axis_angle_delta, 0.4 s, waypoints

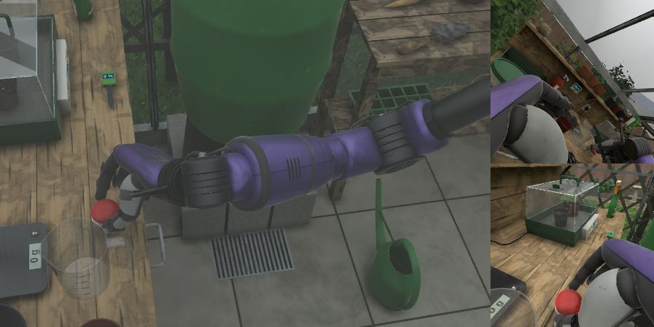R 937 -466 939, 50 6 -87, 13 -99 0, 36, tips 30 41 218, 27 129 220, 11 79 110, -18 75 98, -39 73 89. L 650 77 1118, 13 -99 -6, -99 -13 -3, 168, tips 26 18 216, 37 -182 218, 7 -183 219, -22 -184 213, -49 -181 180. Camera 866 297 2096, -17 -58 -80, -98 19 7

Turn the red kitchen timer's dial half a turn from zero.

right position: -0.3 0.0 4.9; rotation: -0.31 -0.21 0.93 3.5; gripper: 6.3; thumb: -0.3 -2.1 0.0; index: -0.1 1.6 0.0; middle: 0.0 -0.3 1.7; ring: 0.1 -0.4 1.4; little: 0.1 -0.4 1.0
left position: 0.0 0.0 0.0
